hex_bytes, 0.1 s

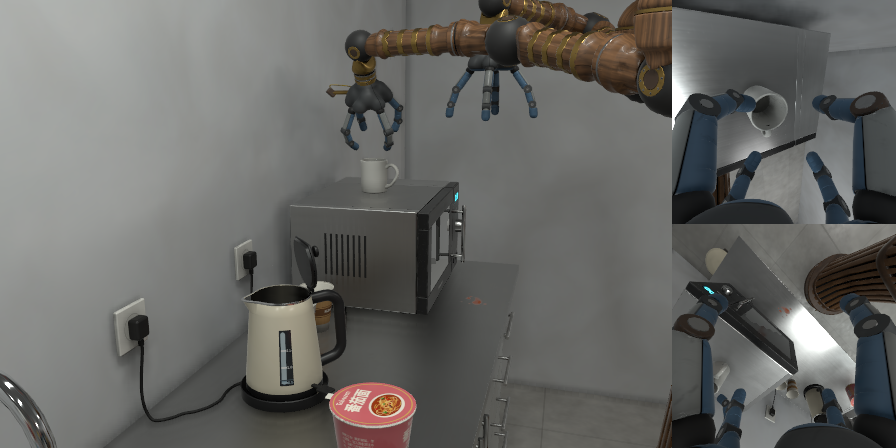R 413 115 1750, 0 100 0, -33 0 -94, 195, tips 0 -110 179, 109 0 179, 0 109 179, -109 0 179. L 110 186 1882, 16 88 46, -46 -34 82, 112, tips 0 66 178, 66 0 178, 0 -66 178, -66 0 178. Camera 644, 0 23 97, 100 2 0

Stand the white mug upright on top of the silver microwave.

8008008008008008000008008008008008008008008008008008008007BA7827628008008006C1800800800800800800800800800800800800
